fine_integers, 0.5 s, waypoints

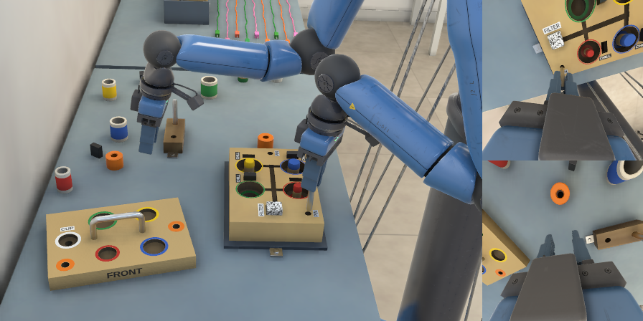R 549 -112 77, 17 -1 -99, -10 -100 0, 38. L 221 99 133, 9 -5 -100, -49 -87 0, 11. Base. Camera 398 1070 827, -4 -83 -56, -100 2 4
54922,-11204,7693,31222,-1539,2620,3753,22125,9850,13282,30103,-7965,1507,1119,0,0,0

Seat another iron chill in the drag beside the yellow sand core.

67376,-16596,5563,29507,-8456,2943,3753,22131,9832,13303,30101,-7971,1502,10,-4,-8,2
